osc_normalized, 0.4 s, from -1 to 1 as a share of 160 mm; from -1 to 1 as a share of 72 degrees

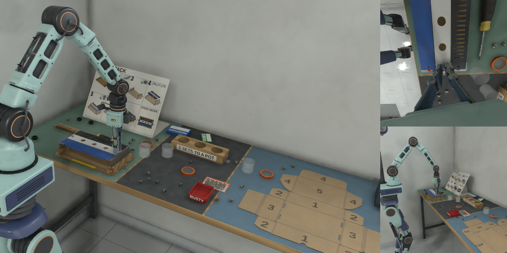R 470 -109 88, 1 0 -100, 98 22 1, 9. Base. Camera -780 -921 962, 83 33 -45, 41 -91 9

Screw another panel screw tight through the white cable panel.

[0.000, 0.006, -0.001, 0.001, 0.008, -0.655, 1.00, 0.000, 0.000, 0.000]
